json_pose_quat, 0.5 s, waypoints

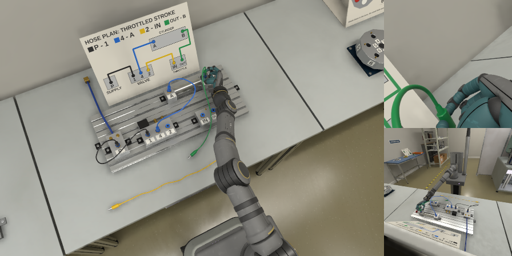R 776 -152 942, 86 40 -33, 42 -91 -1, 2, tips 15 27 90, 16 47 91, 6 37 53. Camera 191 247 2048, 32 -21 -92, -44 -89 4
{"arm": {"position": [0.776, -0.152, 0.942], "rotation": [0.127, -0.796, -0.173, -0.566], "gripper": 0.002, "thumb": [0.015, 0.027, 0.090], "index": [0.016, 0.047, 0.091], "middle": [0.006, 0.037, 0.053]}}

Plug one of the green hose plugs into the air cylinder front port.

{"arm": {"position": [0.773, -0.149, 0.923], "rotation": [0.128, -0.796, -0.173, -0.565], "gripper": 0.000, "thumb": [0.018, 0.048, 0.078], "index": [0.021, 0.028, 0.075]}}
